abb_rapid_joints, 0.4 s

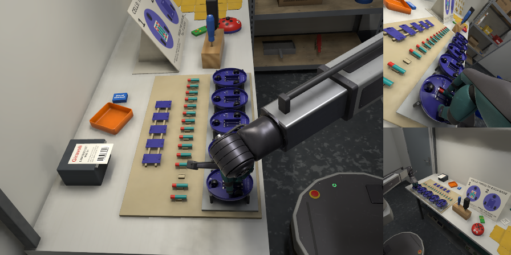R joints -34 83 136 -23 -103 130, 561 256 55, 2 11 -99, -12 -99 -11, 10, tips 15 27 122, 15 68 123, 6 36 85, -8 31 78, -18 33 69. Torso joints 690. Base. Camera 546 790 778, 13 -71 -69, -99 -8 -10
MoveAbsJ [-34.1,83.2,136.4,-23.2,-103.1,129.7], vmax, fine, tool0;
g_MoveTo 10.2;
Set_thumb [14.9,26.6,122.2];
Set_index [15.2,68.1,122.9];
Set_middle [6.5,35.5,84.8];
Set_ring [-8.5,31.2,78.0];
Set_little [-18.4,32.6,69.4];
Set_torso [689.6];
Set_base [0.0,0.0,0.0];

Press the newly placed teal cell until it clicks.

MoveAbsJ [-34.2,82.6,137.0,-22.9,-102.5,129.9], vmax, fine, tool0;
g_MoveTo 10.7;
Set_thumb [15.0,27.2,122.2];
Set_index [15.2,68.1,123.1];
Set_middle [6.5,36.0,86.0];
Set_ring [-8.5,31.2,78.1];
Set_little [-18.3,32.2,70.8];
Set_base [-0.1,0.1,0.0];
